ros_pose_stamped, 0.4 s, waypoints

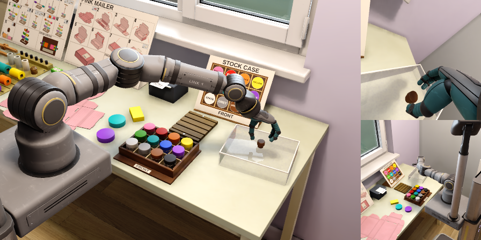R 616 -302 93, 1 0 -100, 65 -76 1, 45, tips 12 11 104, 18 68 105, 3 68 106. Base. Camera -359 -742 894, 64 50 -58, 63 -78 2
pose: {position: {x: 0.6161, y: -0.3018, z: 0.0934}, orientation: {x: 0.939, y: 0.344, z: 0.003, w: 0.002}}
gripper: {position: 0.0446}
thumb: {thumb_x: 0.0124, thumb_y: 0.0106, thumb_z: 0.1043}
index: {index_x: 0.0182, index_y: 0.0677, index_z: 0.1052}
middle: {middle_x: 0.0032, middle_y: 0.0679, middle_z: 0.1056}
base: {forward: 0.0000, left: 0.0000, turn_left: 0.000}

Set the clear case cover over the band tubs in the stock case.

pose: {position: {x: 0.6158, y: -0.3028, z: 0.0749}, orientation: {x: 0.940, y: 0.340, z: -0.003, w: -0.001}}
gripper: {position: 0.0171}
thumb: {thumb_x: 0.0124, thumb_y: 0.0250, thumb_z: 0.1044}
index: {index_x: 0.0182, index_y: 0.0525, index_z: 0.1052}
middle: {middle_x: 0.0032, middle_y: 0.0526, middle_z: 0.1053}
base: {forward: -0.0001, left: 0.0000, turn_left: 0.000}
